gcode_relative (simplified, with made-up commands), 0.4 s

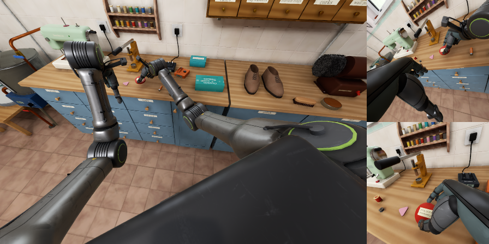R 923 -102 64, 36 60 -72, 86 -51 1, 36, tips 18 19 148, 18 91 149, 7 53 76, -12 51 69, -26 49 62. L 704 43 155, 0 0 -100, -100 0 0, 114, tips 18 13 147, 25 -124 148, 5 -124 149, -15 -125 145, -33 -123 122. Camera 125 -33 544, 55 -27 -79, -43 -90 0

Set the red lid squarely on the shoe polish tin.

T1 G91 G1 X-60.7 Y-59.3 Z10.7 A-0.1 B-0.2 C-3.5 S20.7
T1 M100 (thumb) 0.7 1.0 -0.5
